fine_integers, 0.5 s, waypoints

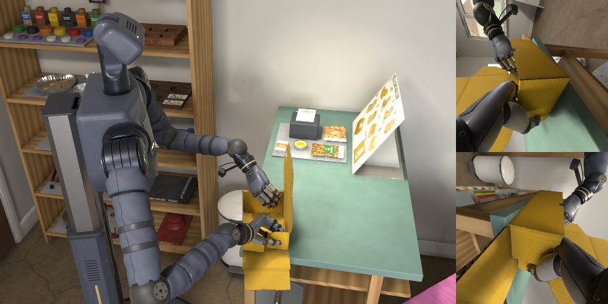R 482 -147 876, 82 -10 -56, 12 99 1, 0, tips 11 39 124, 22 51 126, 4 51 123, -12 50 120, -28 50 110. L 508 47 880, 68 -12 -72, 16 99 -2, 20, tips 15 -29 124, 21 -65 125, 4 -63 124, -12 -60 122, -28 -62 109. Base. Camera 207 -1282 1951, 9 84 -54, 99 -12 -2
48152,-14708,87558,1382,21659,-623,0,1118,3885,12355,2177,5088,12583,361,5050,12321,-1202,5030,12034,-2816,4965,10950,50825,4676,88003,1842,23685,-984,1981,1530,-2932,12433,2116,-6537,12494,424,-6290,12445,-1228,-5979,12183,-2758,-6194,10920,0,0,0

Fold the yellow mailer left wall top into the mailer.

48314,-14949,86155,1286,21537,-616,54,2047,7611,10264,1829,2644,11363,512,4311,11994,-1190,4849,11931,-2643,4725,10852,51843,4749,86803,1882,23100,-918,592,1629,-3725,12226,2033,-6127,12395,424,-6235,12431,-1229,-6030,12183,-2765,-6186,10922,2,-1,4
